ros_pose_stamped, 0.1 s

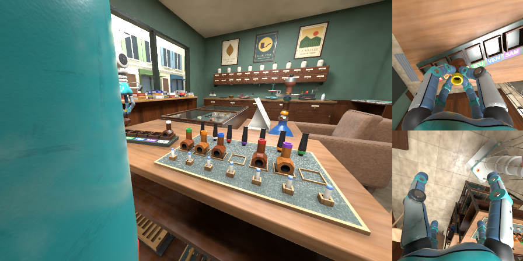R 341 -298 1128, 0 1 -100, 0 100 1, 126, tips 0 -73 123, 72 0 123, 0 72 123, -72 0 123. L 162 754 977, 1 0 -100, 91 -41 1, 14, tips 0 12 123, 14 0 123, 0 -15 123, -14 0 123. Base. Head 58 16. Camera 126 80 1065, 50 82 -28, 85 -53 0
right_pose: {position: {x: 0.3408, y: -0.2985, z: 1.1279}, orientation: {x: 0.001, y: -1.000, z: -0.003, w: 0.001}}
right_gripper: {position: 0.1261}
right_thumb: {thumb_x: 0.0000, thumb_y: -0.0726, thumb_z: 0.1232}
right_index: {index_x: 0.0724, index_y: 0.0000, index_z: 0.1233}
right_middle: {middle_x: 0.0000, middle_y: 0.0724, middle_z: 0.1233}
right_ring: {ring_x: -0.0724, ring_y: 0.0000, ring_z: 0.1233}
left_pose: {position: {x: 0.1624, y: 0.7540, z: 0.9766}, orientation: {x: 0.841, y: 0.541, z: 0.004, w: 0.002}}
left_gripper: {position: 0.0138}
left_thumb: {thumb_x: 0.0000, thumb_y: 0.0122, thumb_z: 0.1231}
left_index: {index_x: 0.0138, index_y: 0.0000, index_z: 0.1229}
left_middle: {middle_x: 0.0000, middle_y: -0.0150, middle_z: 0.1229}
left_ring: {ring_x: -0.0136, ring_y: 0.0000, ring_z: 0.1229}
base: {forward: 0.0000, left: 0.0000, turn_left: 0.000}
head: {pan: 1.018, tilt: 0.287}

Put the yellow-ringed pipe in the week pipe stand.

right_pose: {position: {x: 0.3409, y: -0.2988, z: 1.1278}, orientation: {x: 0.001, y: -1.000, z: -0.003, w: 0.002}}
left_pose: {position: {x: 0.1617, y: 0.7560, z: 0.9725}, orientation: {x: 0.841, y: 0.541, z: 0.005, w: 0.001}}
left_gripper: {position: 0.0000}
left_thumb: {thumb_x: 0.0000, thumb_y: 0.0045, thumb_z: 0.1191}
left_index: {index_x: 0.0036, index_y: 0.0000, index_z: 0.1176}
left_middle: {middle_x: 0.0000, middle_y: -0.0040, middle_z: 0.1178}
left_ring: {ring_x: -0.0033, ring_y: 0.0000, ring_z: 0.1181}
